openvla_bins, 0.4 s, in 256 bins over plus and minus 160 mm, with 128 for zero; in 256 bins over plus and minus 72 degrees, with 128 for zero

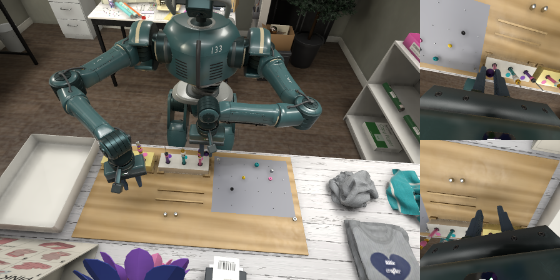R -252 144 770, -4 63 77, -96 20 -21, 32. L -13 45 836, -4 63 77, -100 -7 1, 18. Base. Camera 1647, 3 -63 -77

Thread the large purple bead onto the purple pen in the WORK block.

114 139 126 128 128 128 75 54 98 122 128 128 128 30 128 128 128
